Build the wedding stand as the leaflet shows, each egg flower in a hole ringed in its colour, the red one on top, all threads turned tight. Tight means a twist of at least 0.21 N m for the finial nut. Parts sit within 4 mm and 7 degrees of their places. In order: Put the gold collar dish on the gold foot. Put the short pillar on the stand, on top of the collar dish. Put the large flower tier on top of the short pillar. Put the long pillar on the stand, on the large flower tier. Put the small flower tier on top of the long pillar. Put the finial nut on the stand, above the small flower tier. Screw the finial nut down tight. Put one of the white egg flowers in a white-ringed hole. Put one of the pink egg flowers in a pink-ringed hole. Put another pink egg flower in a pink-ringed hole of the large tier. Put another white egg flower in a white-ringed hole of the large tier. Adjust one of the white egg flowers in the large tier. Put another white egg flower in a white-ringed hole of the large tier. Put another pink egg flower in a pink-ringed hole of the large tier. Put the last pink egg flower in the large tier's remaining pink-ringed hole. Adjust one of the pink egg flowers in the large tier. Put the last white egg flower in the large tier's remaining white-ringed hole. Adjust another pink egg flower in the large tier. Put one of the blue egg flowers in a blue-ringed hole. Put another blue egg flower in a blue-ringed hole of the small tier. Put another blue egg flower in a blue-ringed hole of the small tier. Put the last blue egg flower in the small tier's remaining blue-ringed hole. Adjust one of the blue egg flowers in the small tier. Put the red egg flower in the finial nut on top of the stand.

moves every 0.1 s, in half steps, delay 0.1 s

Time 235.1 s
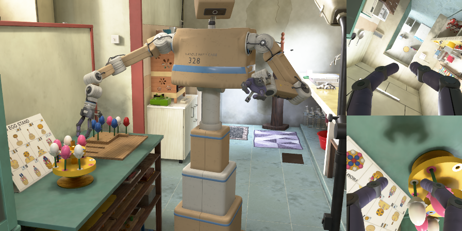C514 R382630685475593474571500430050t500466646i500533647e419546751 L573558578463514408582552475016t500516646i500484647e648572666

hold
hold
hold
R503496499
hold
hold
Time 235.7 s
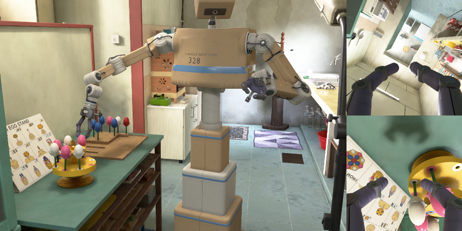C514 R381630684474593474571500429050t500466646i500533647e419546751 L573558578463514408582552475016t500516646i500484647e648572666

hold
B498499497
B490495487
B480489472
B470484459
B461481447
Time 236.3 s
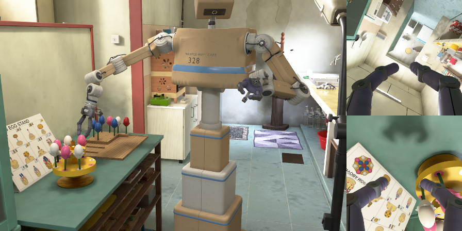C514 R379630700473593476567501425050t500466646i500533647e421546770 L564559583457514411580552470016t500516646i500484647e643572668

B453477436
B450475431
B447474428
B446474427
B449475431
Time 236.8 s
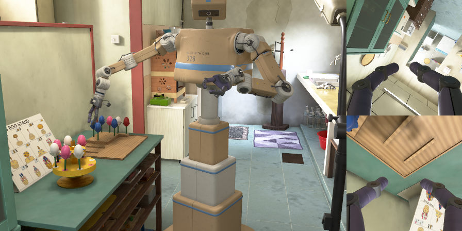C514 R378630774468593483546500411050t500466646i500533647e437546832 L528558615437514424570552451016t500516646i500484647e625572677

B453477437
B459480445
B469485458
B480490473
B490494486
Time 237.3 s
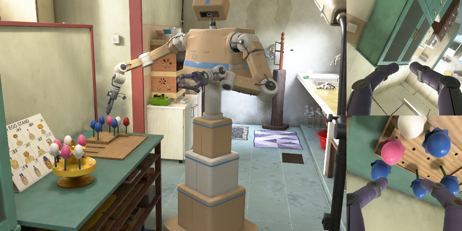C514 R391630832465593490528500404050t500466646i500533647e457547872 L507558646423513438559552438016t500516646i500484647e615572685

hold
hold
hold
hold
hold
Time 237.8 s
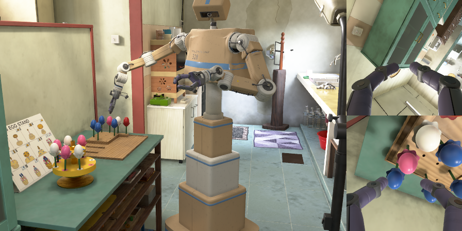C514 R392630835465593491526500403050t500466646i500533647e458546874 L505559647422514439558552437016t500516646i500484647e614572686

hold
hold
hold
hold
hold
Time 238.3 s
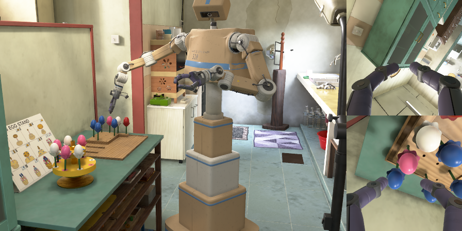C514 R392630835465593491526500404050t500466646i500533647e458546874 L505558648422514439558552437016t500516646i500484647e614572686

Re493492496
Re489482496
Re487476495
Re487476495
Re485476493
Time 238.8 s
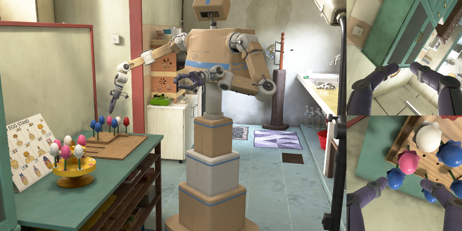C514 R392630835465593491526500404050t500466646i500533647e455542874 L505558648422514439558552437016t500516646i500484647e614572686

Re487476494
Re488478492
Re487478489
hold
hold
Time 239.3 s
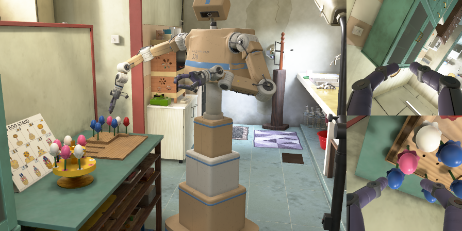C514 R392630835465593491526500404050t500466646i500533647e453536873 L505558648422514439558552437016t500516646i500484647e614572686

hold
R500516494
R498536487
R500546487500498500500
R502546494
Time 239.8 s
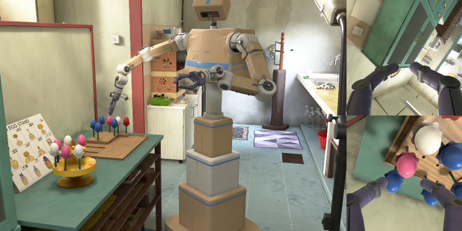C514 R391635833465593490526500404050t500466646i500533647e452540868 L505558648422514439558552437016t500516646i500484647e614572686

R503540499
R504534501
R504520501
hold
hold
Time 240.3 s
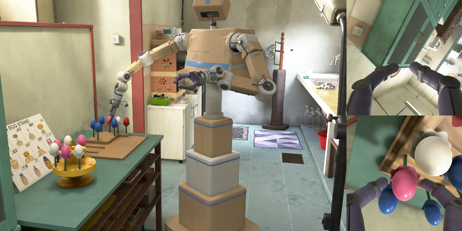C514 R391645833465593490527500404050t500466646i500533647e453545864 L505558648422514439558552437016t500516646i500484647e614572686

hold
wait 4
Rt500512500i500488500
hold
Rt500513500i500487500
Rt500502499i500496499
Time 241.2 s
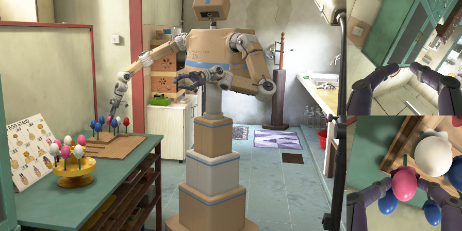C514 R391645833465593490527500404034t500475647i500526648e453545864 L505558648422514439558552437016t500516646i500484647e614572686

R504496501t500504498i500491497
hold
R502480501t500509498i500489497
R502454501e492470516
R502422501e492452529
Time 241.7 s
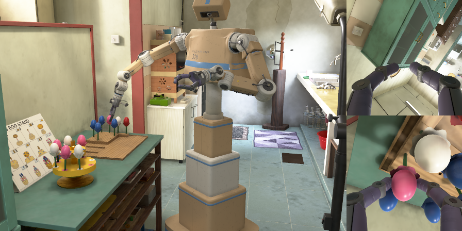C514 R391640833465593490527500404033t500475646i500525647e452542866 L505558648422514439558552437016t500516646i500484647e614572686

R502390501e495440539
R511374499501498498500
R523368500501496496500
R544380496501496496500
R572398495
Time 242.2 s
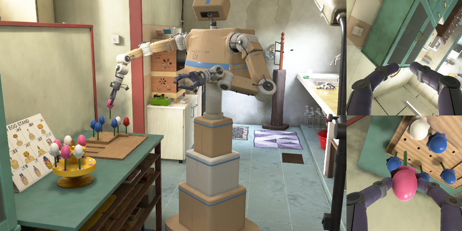C514 R396609833466593490529500404033t500476647i500525647e454526879 L505558648422514439558552437016t500516646i500484647e614572686

R580426495501498498500
R565456497
R543476498501498496500
hold
R507496498
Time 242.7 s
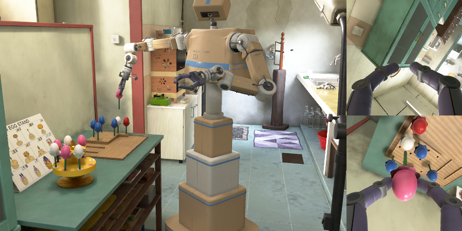C514 R409598832467594490530501405033t500476647i500525647e457522885 L505558648422514439558552437016t500516646i500484647e614572686

hold
hold
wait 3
R503498499
hold
hold
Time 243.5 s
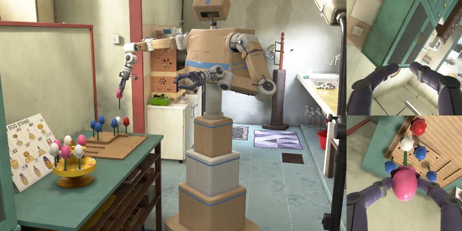C514 R410599832467594490530501405033t500476647i500525647e457522885 L505558648422514439558552437016t500516646i500484647e614572686

hold
B501501502
B506503509
B512506520
B519510530
B525514540
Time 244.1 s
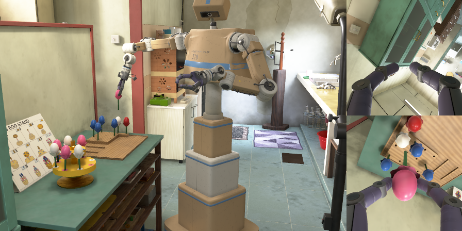C514 R406599822468594488534500406033t500476647i500525647e449522873 L509558642425513436561552440016t500516646i500484647e617572684

B530517549
B535520557
B538523563
B541525567
B543526571
